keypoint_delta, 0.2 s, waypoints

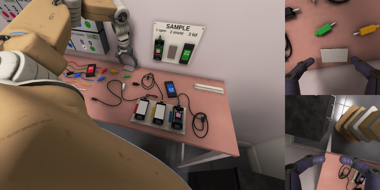R 358 318 -27, 0 100 0, -100 0 4, 27, tips 0 -22 130, 0 21 130. L -92 474 587, 5 100 8, -91 1 40, 82, tips 0 49 146, 0 -49 147. Base. Head 42 54. Camera 524, 0 81 59, 100 0 0

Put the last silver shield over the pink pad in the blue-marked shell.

R500500500495499500504499500t500500500i500500500 L497513509504499501496501504t500500500i500500500 B500500500
